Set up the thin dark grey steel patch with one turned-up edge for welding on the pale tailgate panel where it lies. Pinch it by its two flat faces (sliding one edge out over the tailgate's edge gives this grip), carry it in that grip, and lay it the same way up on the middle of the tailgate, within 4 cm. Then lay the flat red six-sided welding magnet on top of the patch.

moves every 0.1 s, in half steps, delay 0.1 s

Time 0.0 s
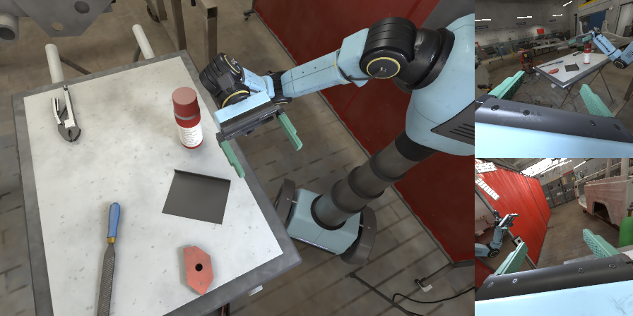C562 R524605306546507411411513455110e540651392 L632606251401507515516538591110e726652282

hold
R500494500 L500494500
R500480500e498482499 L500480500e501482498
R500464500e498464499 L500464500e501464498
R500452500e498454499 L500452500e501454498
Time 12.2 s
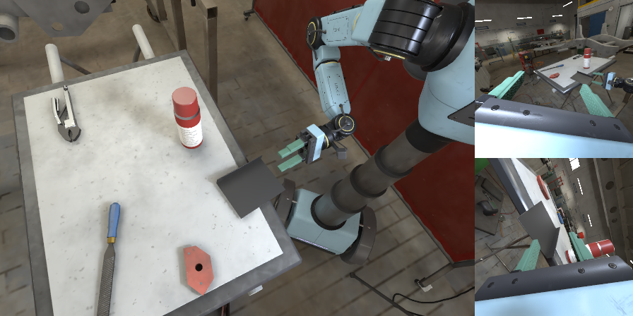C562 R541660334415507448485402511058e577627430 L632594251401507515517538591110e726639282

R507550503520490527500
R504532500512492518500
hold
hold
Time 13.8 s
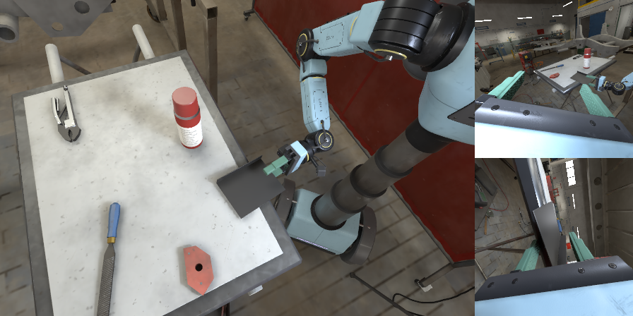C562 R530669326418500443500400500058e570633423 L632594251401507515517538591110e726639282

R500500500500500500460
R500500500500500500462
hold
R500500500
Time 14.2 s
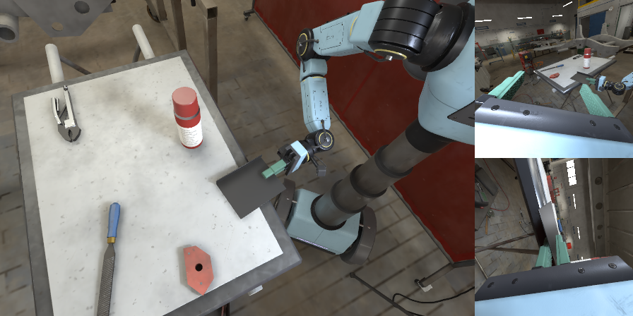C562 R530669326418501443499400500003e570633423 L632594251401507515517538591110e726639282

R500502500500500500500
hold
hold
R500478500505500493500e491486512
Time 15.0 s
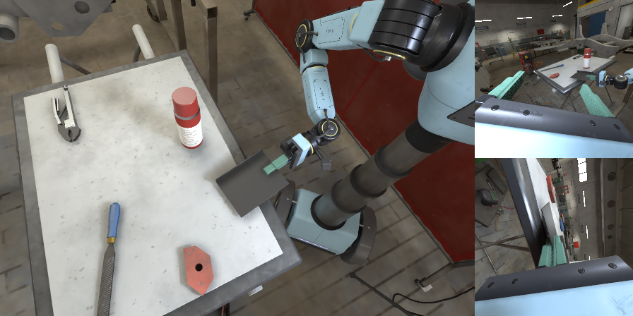C562 R530660326419513443489401493002e569629427 L632594251401507515517538591110e726639282

hold
R498496499499500502500
hold
hold
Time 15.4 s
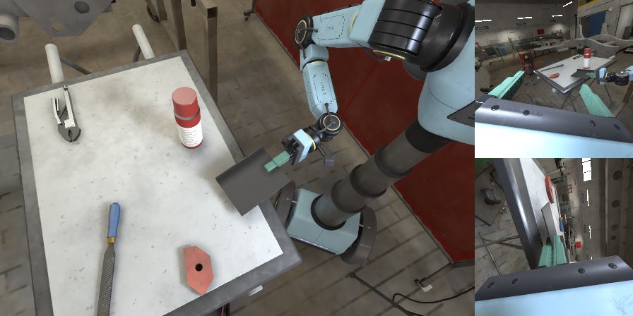C562 R530657326419515444487401491002e568627428 L632594250401507515517538591110e726639282

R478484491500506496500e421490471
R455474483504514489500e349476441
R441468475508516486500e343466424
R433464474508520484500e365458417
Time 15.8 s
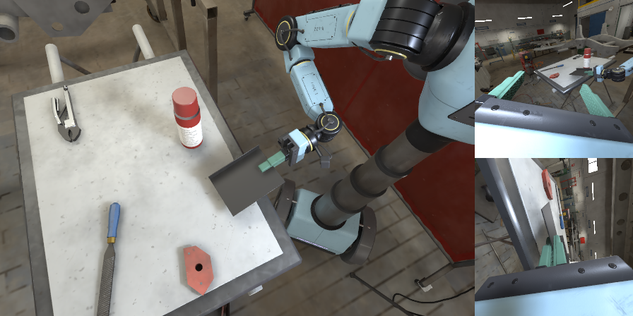C562 R524654324417522449480402490002e552624423 L632594251401507515516538591110e726639282

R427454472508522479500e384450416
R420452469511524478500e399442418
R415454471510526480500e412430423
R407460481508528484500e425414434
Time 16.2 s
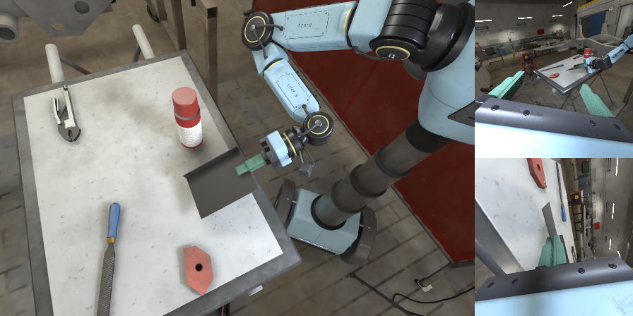C562 R508645318415540466462408488002e527614406 L632594251401507515516538591110e726639282

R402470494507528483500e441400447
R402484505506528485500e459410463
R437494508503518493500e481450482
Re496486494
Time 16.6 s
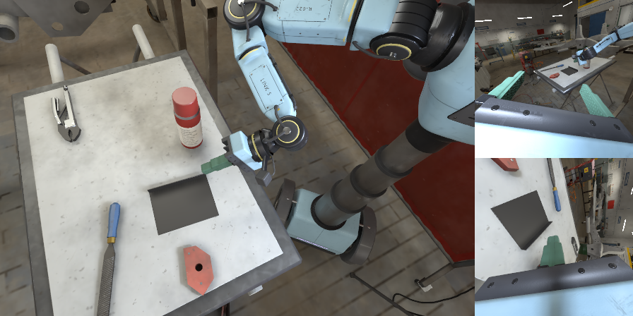C562 R488639317415550485451413493000e513594395 L632594250401507515516538591110e726639282

hold
R500500500500500500510
R491504495491506496508
R481510488479514492507e497500497
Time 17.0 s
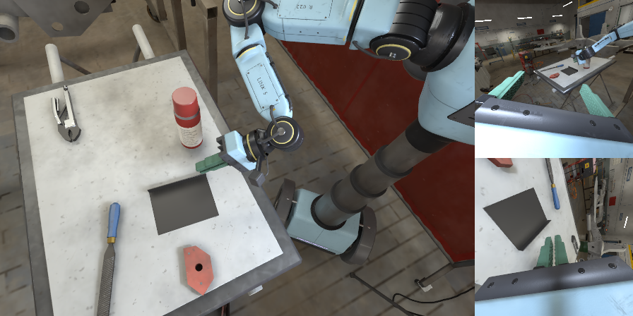C562 R487639317415551486450414494010e513593394 L632594251401507515516538591110e726639282

R475514486472518489500e498502495
R472512485470520488511
R473514485468520488500
R474514484470518488507
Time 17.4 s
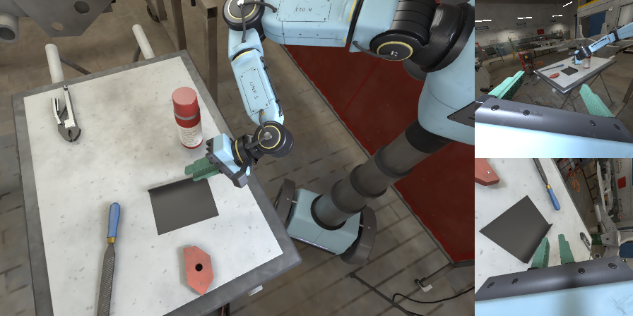C562 R482642314417554487444419519019e513595393 L632594250401507515517538591110e726639282

R474514484470518488500
R472514483470518488506
R472512483469520490500
R474512484469520490507
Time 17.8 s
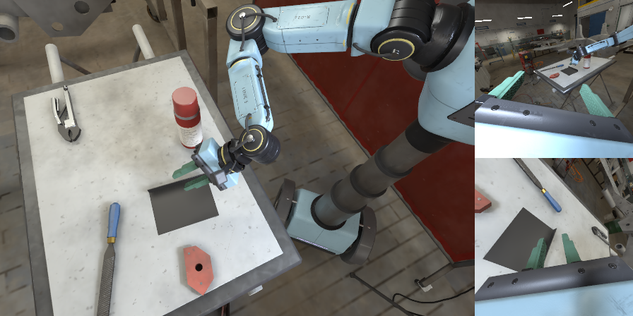C562 R476645311420558485442431544032e516603393 L632594250401507515517538591110e726639282

R474512484470518488500
R473512485470518488506
R472512483469518490500
R472514483469518490507e518540488
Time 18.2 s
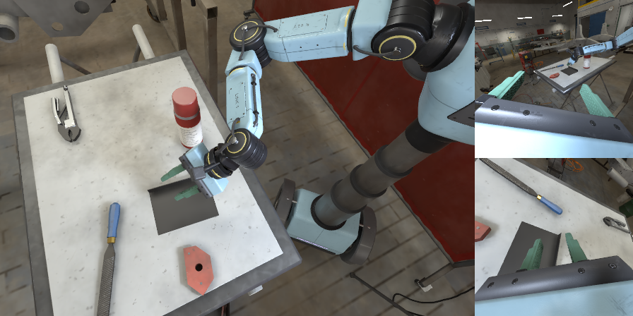C562 R470648307423561483445448566045e518611391 L632594251401507515517538591110e726639282

R472512483470520488500e518540486
R474512484470520488506
R474512484470518488500
R472514483470518488507
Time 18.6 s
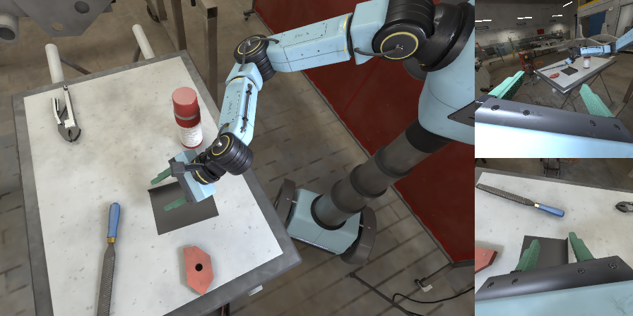C562 R464651304425563480453470583058e522619388 L632594250401507515517538591110e726639282

R470514482469520490500
R470518482469520490503
R472524485474516490500
R471534487481510493500
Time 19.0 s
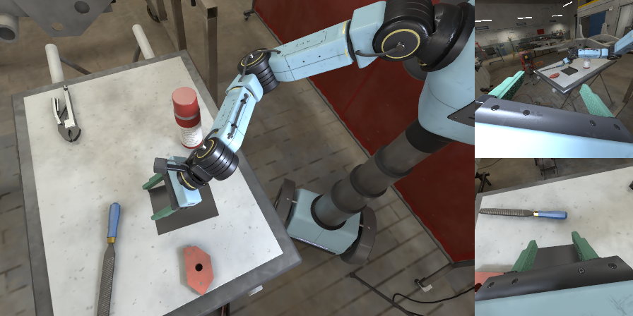C562 R457654300427564476464493593068e525625383 L632594250401507515517538591110e726639282

R471542487489506496500
R474546490
R483540493
R493530497
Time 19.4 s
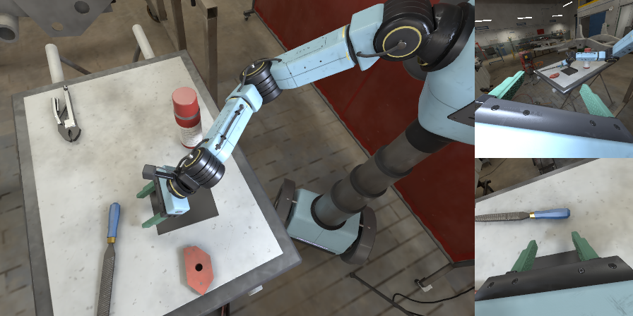C562 R451663298428565475467501595068e526629378 L632594250401507515517538591110e726639282

R500524500e511514494
R502522501
R515516506
R535516514503502499500
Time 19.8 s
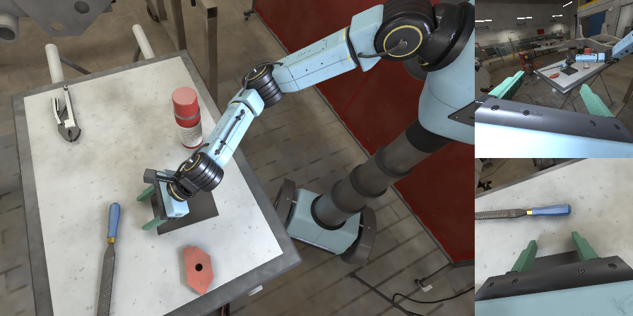C562 R451666297427564474467501594068e528631377 L632594251401507515516538591110e726639282

R550516521
R558516527503504497500
R566516528501506496500
R568516529501506496500
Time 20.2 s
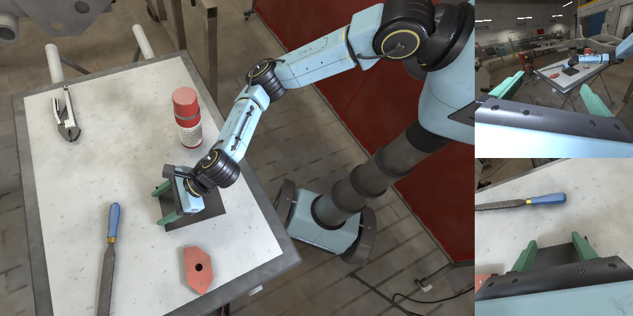C562 R462666301426563476469500595068e531633383 L632594251401507515517538591110e726639282

R566516528
R565516525502504494500e530520527
R567516526502506494500
R568516524501506496500
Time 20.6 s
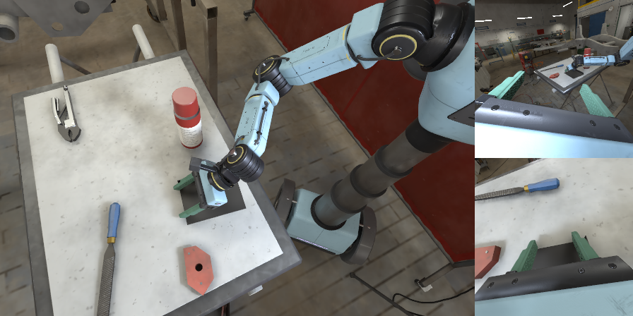C562 R475667306425563478472501596068e536636390 L632594251401507515517538591110e726639282

R568516524501506496500
R568516524502506494500
R568516524
R569514522502504494500
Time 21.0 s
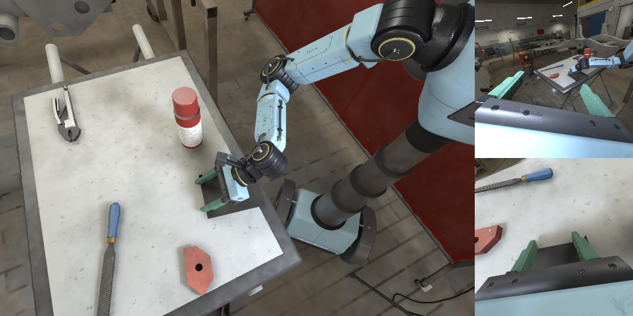C562 R488667311424562481475500597068e542639394 L632594251401507515517538591110e726639282

R563514520502506494500
R553514518
R534514513
R517514507
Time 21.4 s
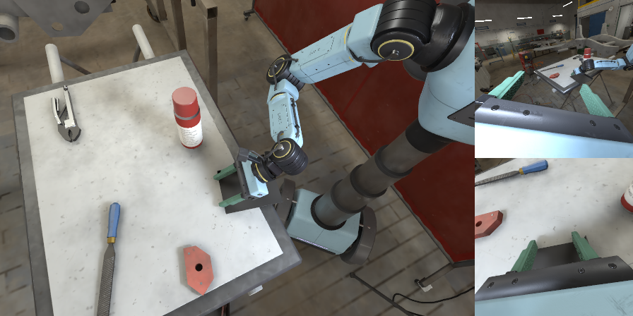C562 R500667314424563482478500598068e548641397 L632594250401507515517538591110e726639282

hold
hold
R502488501486506497500e516506504
R501462498473510498500e524508509
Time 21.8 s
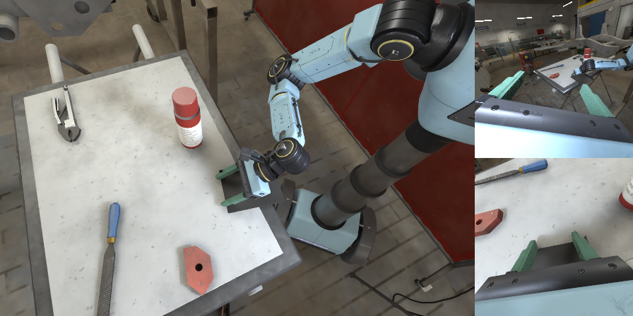C562 R500667314424563482478501598068e548641398 L632594251401507515517538591110e726639282

R506450500465512501500
R520462504464512503497
R532476506464514505500
R542486508464514505500
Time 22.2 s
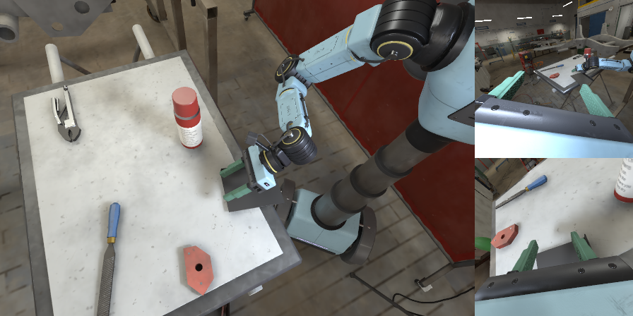C562 R503658314421556474487526596065e555643401 L632594251401507515517538591110e726639282

R548492510464512503500
R549494511464512503500
R551494511466512506500
R551494511466512506497
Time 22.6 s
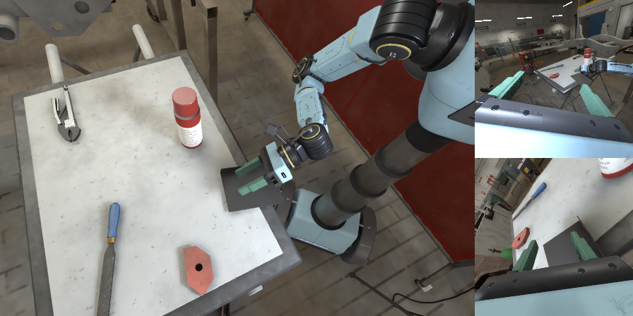C562 R513657317417546468494550586065e570646406 L632594251401507515517538591110e726639282

R551496511464512503500
R551496511464512503497
R553496512466512506500
R551496511466512506500
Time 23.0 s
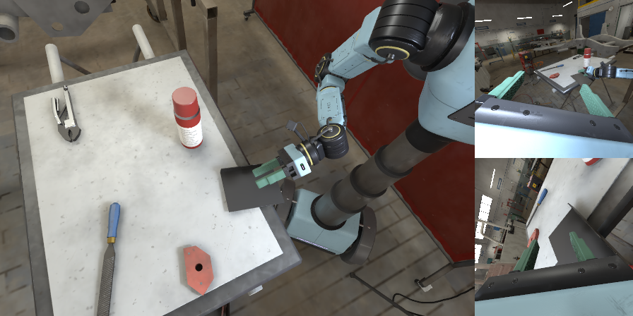C562 R524655319412534465499571571061e587646410 L632594251401507515517538591110e726639282

R551498513464512503500
R549500513464512503500
R547502512464512503497
R544504513464512505500
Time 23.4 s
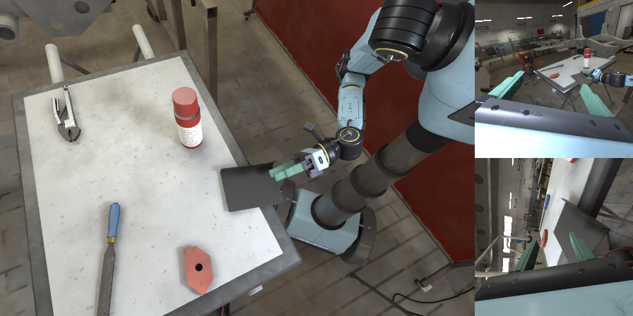C562 R535655322408522466502587550058e604642412 L632594251401507515517538591110e726639282

R541510512464512505500e526490504
R536516512466512504500e513498501
R526528510464512503500e503506493
R519540507464512503500e496512483
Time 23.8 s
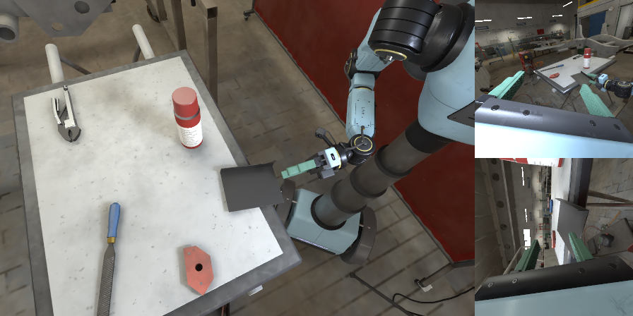C562 R544658324405510470502597526058e611640413 L632594251401507515517538591110e726639282

R511550504464514505500
R507550503466512504500
R504532501480506503500
R499512502494502500500
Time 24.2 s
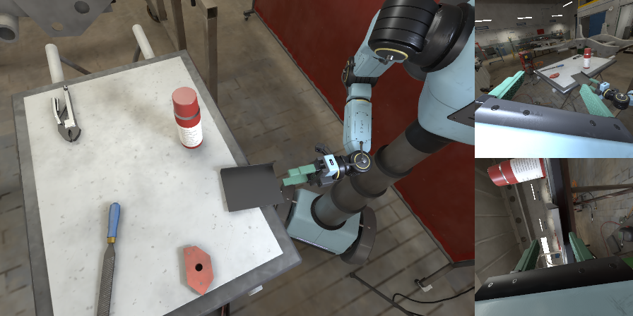C562 R546668325403500477500600501058e609644408 L632594250401507515517538591110e726639282

R499502502
hold
R498500499
R481502495
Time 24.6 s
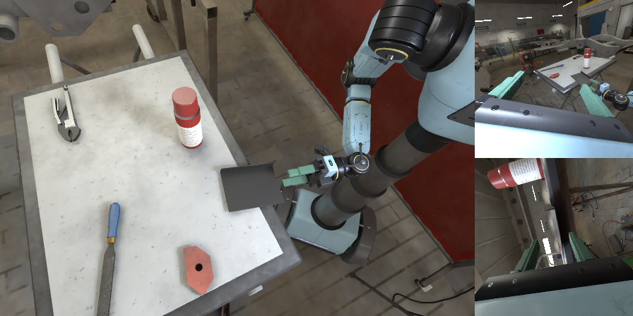C562 R546668325403500478500600500058e609644408 L632594250401507515517538591110e726639282

R463502490
R456502487
R455500489
R455500489
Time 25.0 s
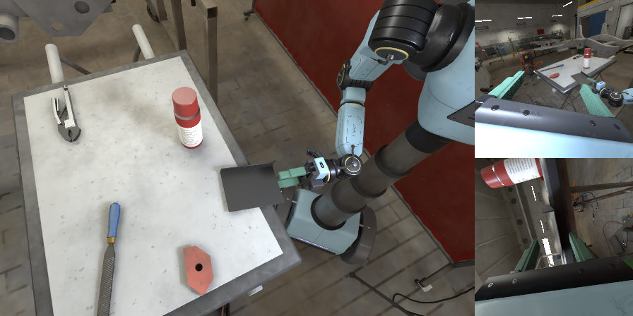C562 R539668323403500478500600500058e606646406 L632594250401507515517538591110e726639282

R459500490
R475500492
R491500496
hold
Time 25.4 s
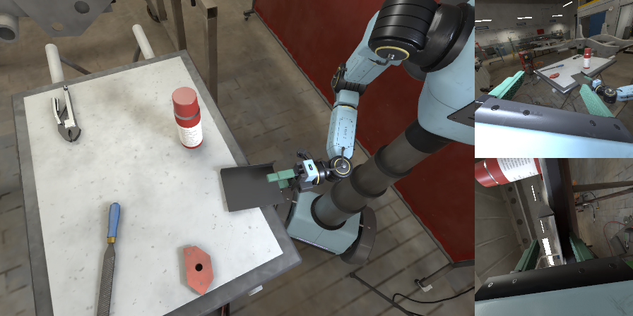C562 R532668321403500478500600500058e602648404 L632594250401507515517538591110e726639282

R502500501500500500460
R500500500500500500460
R500500500500500500460
R500500500500500500460
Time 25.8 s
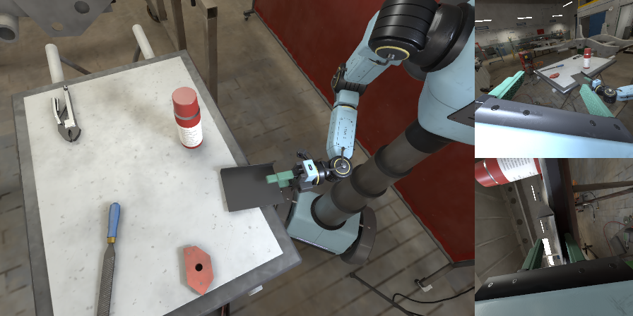C562 R532668322403500478500600500034e602648404 L632594250401507515517538591110e726639282

R500500500500500500473
hold
hold
hold
hold
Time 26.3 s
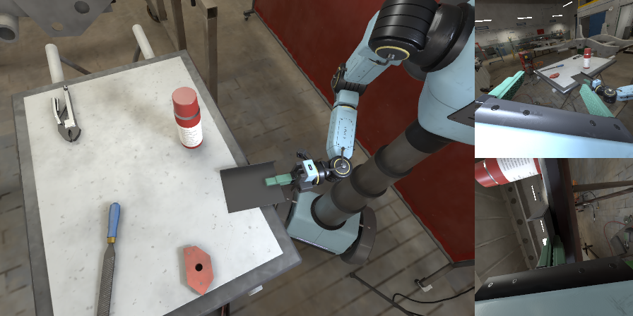C562 R532669322403500478500600500002e602648404 L632594251401507515517538591110e726639282

hold
R500476500503500493500
R500452500504500484500
R500440500503500482500
R502444501503500486500
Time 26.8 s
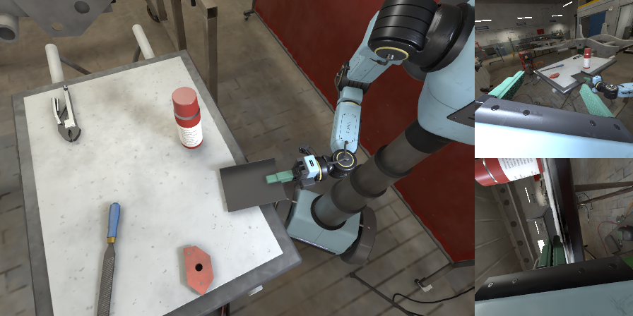C562 R532662322403509477509600502002e605647405 L632594250401507515517538591110e726639282

R500462500502500494500
hold
hold
R500498500
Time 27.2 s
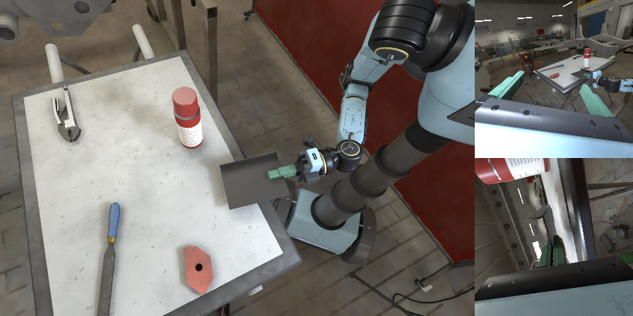C562 R532657322404515478514599503002e608646405 L632594250401507515517538591110e726639282

R494494498500502500500
R464478488500512489500
R432462476499522480500e482544407
R418454468501526477500
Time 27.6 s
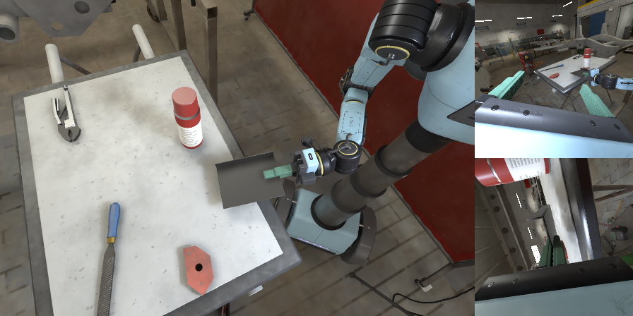C562 R526654320404521483521598502002e608648401 L632594251401507515516538591110e726639282

R416452467501526475500
R415452471501526477500
R413456475501528477500
R406464483499530480500
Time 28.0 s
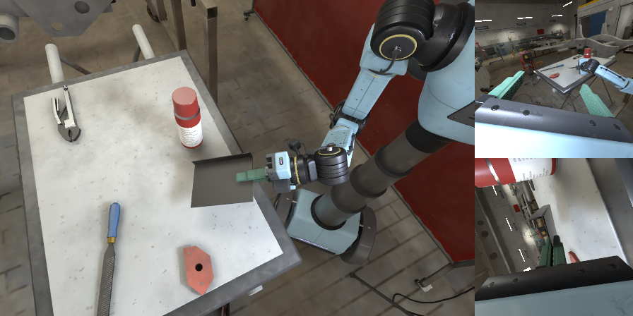C562 R508644314408540502540592497002e598657371 L632594251401507515516538591110e726639282

R400470493500530483500e406486388
R396482507501530487500
R395490517501530492500
R396502524501528498500
